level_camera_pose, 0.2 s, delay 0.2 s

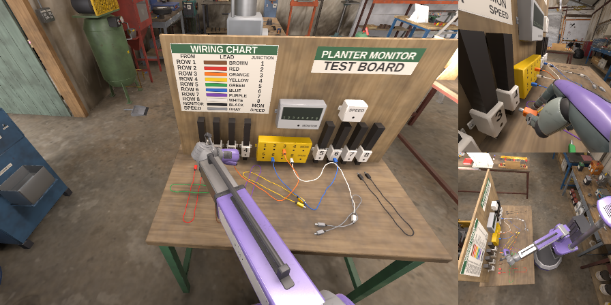R 22 705 743, 12 80 59, 99 -10 -7, 0, tips 17 40 121, 16 61 122, 7 33 70, -8 28 64, -17 31 56. Base. Camera 1692, 0 67 74, 100 0 0
R506676436512580559599490493000t500500500i500500500m500500500r500500500l500500500 B500500500

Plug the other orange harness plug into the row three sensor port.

R502689445512580559599490494000t506531482i506468486m500500501r500500499l501499502
